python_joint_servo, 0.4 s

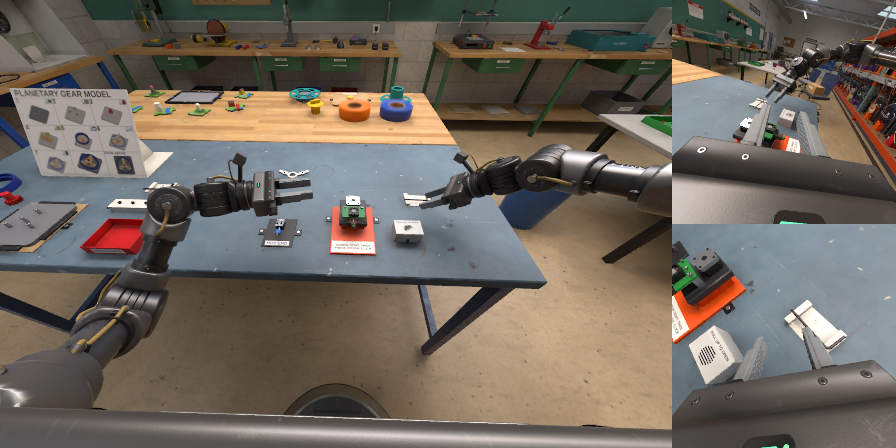R joints 98 48 -118 84 -24 22 -101, 665 -268 56, 35 63 -69, 87 -49 -1, 51. L joints 37 27 -15 106 -61 11 -124, 553 83 183, 22 -97 -2, -97 -22 0, 38. Torso joints 727. Base. Head 1 48. Camera 129 2 522, 68 2 -74, 3 -100 0
right.servo_j([1.705, 0.831, -2.052, 1.467, -0.411, 0.390, -1.769])
right.gripper.move(0.051)
left.servo_j([0.652, 0.476, -0.266, 1.842, -1.062, 0.195, -2.165])
left.gripper.move(0.038)
torso.move(0.727)
base.move(0.000, 0.000, 0.000)
head.move(0.026, 0.829)

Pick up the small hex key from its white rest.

right.servo_j([1.638, 0.552, -2.228, 0.780, -0.368, 1.129, -2.116])
right.gripper.move(0.043)
left.servo_j([0.786, 0.347, -0.454, 1.572, -1.104, 0.338, -2.355])
left.gripper.move(0.017)
